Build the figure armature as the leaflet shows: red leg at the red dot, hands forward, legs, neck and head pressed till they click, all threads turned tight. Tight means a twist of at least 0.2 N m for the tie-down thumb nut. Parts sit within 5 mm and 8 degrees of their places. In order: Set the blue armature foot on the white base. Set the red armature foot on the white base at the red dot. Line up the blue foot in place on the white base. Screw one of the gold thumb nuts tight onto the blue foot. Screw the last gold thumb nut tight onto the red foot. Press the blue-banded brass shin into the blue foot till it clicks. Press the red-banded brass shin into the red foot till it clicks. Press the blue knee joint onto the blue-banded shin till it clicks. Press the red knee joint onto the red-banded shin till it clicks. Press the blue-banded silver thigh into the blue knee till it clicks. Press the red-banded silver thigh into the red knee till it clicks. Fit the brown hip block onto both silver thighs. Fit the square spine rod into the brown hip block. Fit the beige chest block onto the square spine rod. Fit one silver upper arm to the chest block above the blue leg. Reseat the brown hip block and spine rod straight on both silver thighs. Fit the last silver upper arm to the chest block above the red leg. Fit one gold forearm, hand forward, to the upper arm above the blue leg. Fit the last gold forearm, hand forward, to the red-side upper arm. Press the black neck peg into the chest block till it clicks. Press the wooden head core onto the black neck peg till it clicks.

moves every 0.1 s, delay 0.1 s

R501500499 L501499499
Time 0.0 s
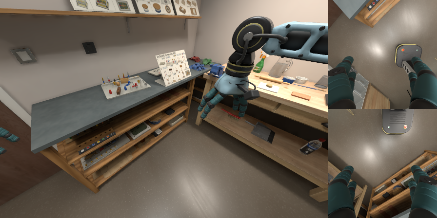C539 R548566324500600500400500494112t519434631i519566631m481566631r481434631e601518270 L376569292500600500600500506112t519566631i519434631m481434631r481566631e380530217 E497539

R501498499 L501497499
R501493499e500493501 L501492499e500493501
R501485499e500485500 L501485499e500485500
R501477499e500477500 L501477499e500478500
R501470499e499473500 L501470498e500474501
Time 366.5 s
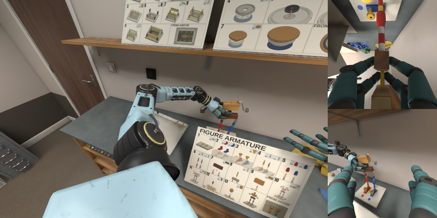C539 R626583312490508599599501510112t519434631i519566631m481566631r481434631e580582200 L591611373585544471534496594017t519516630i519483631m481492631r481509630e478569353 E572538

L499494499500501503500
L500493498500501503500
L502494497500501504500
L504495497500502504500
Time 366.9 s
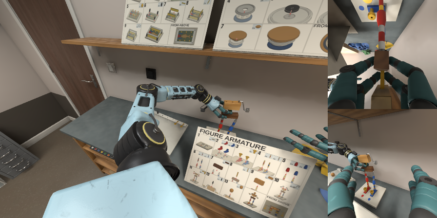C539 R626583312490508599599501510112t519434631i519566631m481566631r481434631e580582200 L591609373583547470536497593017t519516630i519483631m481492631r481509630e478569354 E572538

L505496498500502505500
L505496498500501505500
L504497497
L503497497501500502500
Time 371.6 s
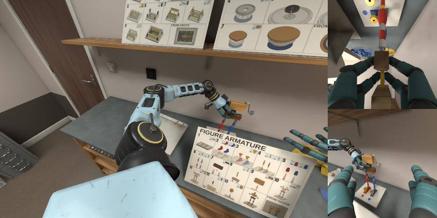C539 R626583312490508599599501510112t519434631i519566631m481566631r481434631e580582200 L596609372574560469539501592017t519516630i519483631m481492631r481509631e487570354 E572538

L499500498
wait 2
L499499498
L498500499501501501500
L497500499i500534479m500533478r500469479
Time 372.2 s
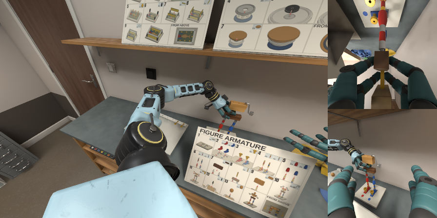C539 R626583312490508599599501510112t519434631i519566631m481566631r481434631e580582200 L596610372573560469538501592017t519516630i519483631m481492631r481509631e487571354 E572538

L497501499501501501500
L497502499
L498503499501500501500
L498503498501500502500
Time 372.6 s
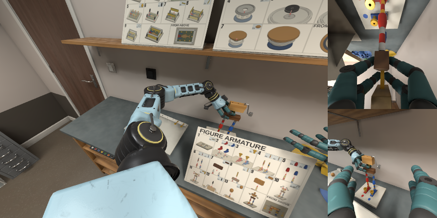C539 R626583312490508599599501510112t519434631i519566631m481566631r481434631e580582200 L595611372572562468539501592017t519516630i519483630m481492631r481509630e487571354 E572538

L499502498
L499502498
hold
hold
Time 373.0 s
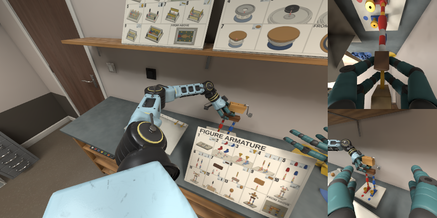C539 R626583312490508599599501510112t519434631i519566631m481566631r481434631e580582200 L595612372571563469539501592017t519516630i519483630m481492631r481509630e487571354 E572538

L499502499
L499504499
L499506499
L499508499
L500509499
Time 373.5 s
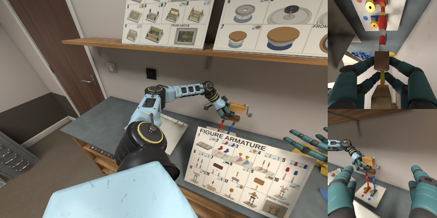C538 R627583312490508599599501510112t519434631i519566631m481566631r481434631e580582201 L595612372571563469539501592017t519516630i519483630m481492631r481509630e488571354 E572538

L500511499
L501511498
Li500533481m500534476
L501511499
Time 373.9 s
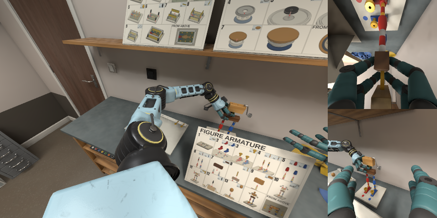C538 R627583313490508599599500510112t519434631i519566631m481566631r481434631e581582202 L596613373572562469539500592017t519516630i519483630m481492631r481509630e489572355 E572538

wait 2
L501512499
L501514499
L501516499
L501517499
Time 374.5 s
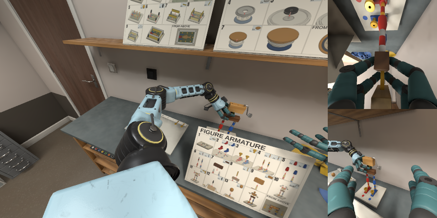C538 R627583313490508599599500510112t519434631i519566631m481566631r481434631e581582203 L596613373572562469539500592017t519516630i519483630m481492631r481509630e490572355 E572538

L501518499
hold
hold
L501514500
L501510500
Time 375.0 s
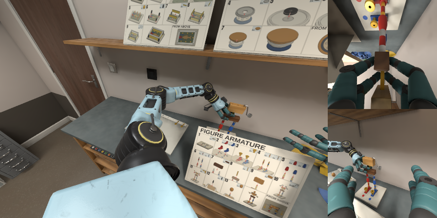C538 R627583313490508599599500510112t519434631i519566631m481566631r481434631e582582203 L597613373573561469539500592017t519516630i519483630m481492631r481509630e490572355 E572538

L501507500
L500503500
L499501499
L499499499
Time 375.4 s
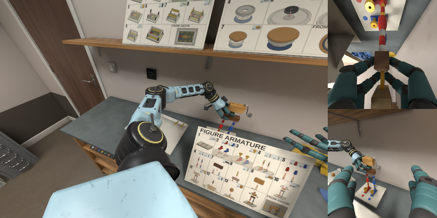C538 R627583313490508599599501510112t519434631i519566631m481566631r481434631e581581202 L596612373572562469539501592017t519516630i519483630m481492631r481509630e489572354 E572538

hold
hold
hold
hold
L498499497
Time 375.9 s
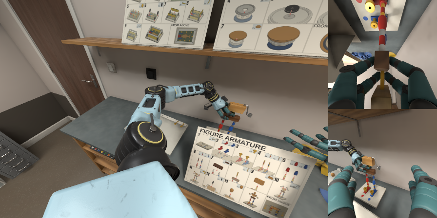C539 R626583312490508599599501510112t519434631i519566631m481566631r481434631e580582201 L595612372571563469539501592017t519516630i519483630m481492631r481509630e488571354 E572538

L498499496
L498500495
hold
L498500496
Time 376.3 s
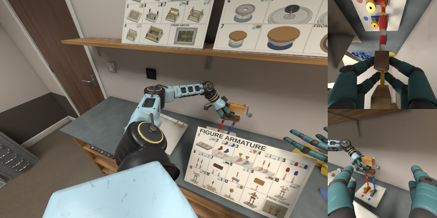C539 R626583312490508599599501510112t519434631i519566631m481566631r481434631e580582200 L595612371571563469539501592017t519516630i519483630m481492631r481509630e487571353 E572538

hold
hold
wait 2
L499499498500502500500
L499499499500504500500
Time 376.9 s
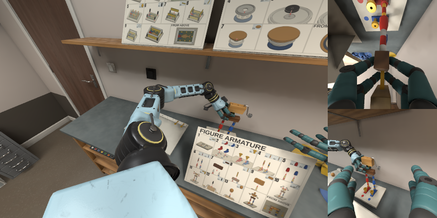C539 R626583312490508599599501510112t519434631i519566631m481566631r481434631e580582200 L595612371571563469539501592017t519516630i519483630m481492631r481509630e486571354 E572538

L500499500500506500500
L500500500500507500500
L500500500500506501500
hold
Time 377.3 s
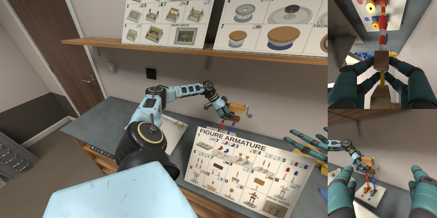C539 R626583312490508599599501510112t519434631i519566631m481566631r481434631e580582200 L595612372570563465545500590017t519516630i519483630m481492631r481509630e489572353 E572538

hold
hold
L499500498500500500500
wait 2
L499500498500498500500
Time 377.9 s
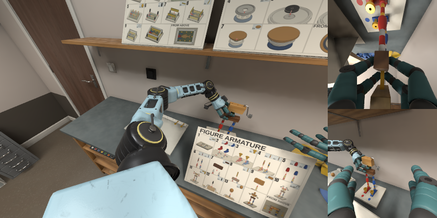C539 R626583312490508599599501510112t519434631i519566631m481566631r481434631e580582200 L595612372568563463547501588017t519516630i519483630m481492631r481509630e491572353 E572538

L499499498500496500500
L499499498500494500500
L499499499500493500500
hold
